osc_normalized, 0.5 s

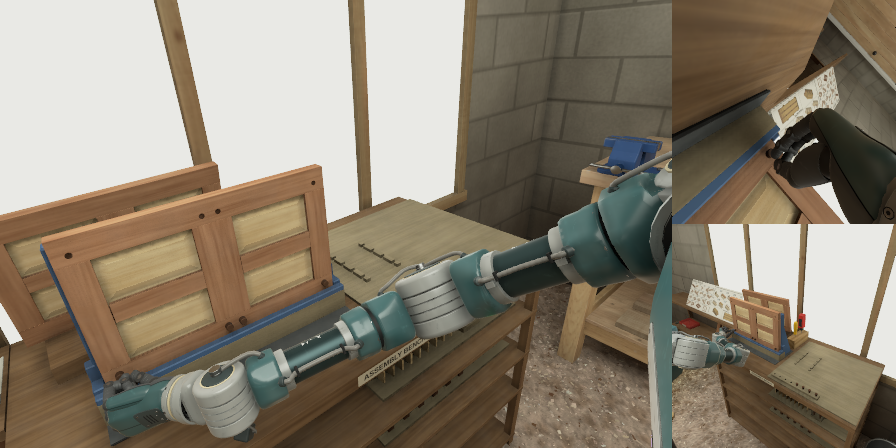R 731 120 95, 95 -32 -5, 28 90 -34, 0, tips 14 40 124, 24 51 125, 6 51 125, -10 41 61, -22 40 55. Base. Camera 174 297 567, 53 -73 -43, -83 -55 -8

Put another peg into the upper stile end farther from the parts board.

[-0.435, -0.686, 0.051, 0.197, 0.446, -0.027, 0.55, 0.001, -0.045, 0.005, -0.008, 0.061, -0.003, 0.001, 0.058, 0.003, 0.001, -0.006, 0.027, 0.007, -0.009, 0.018, 0.000, 0.000, 0.000]
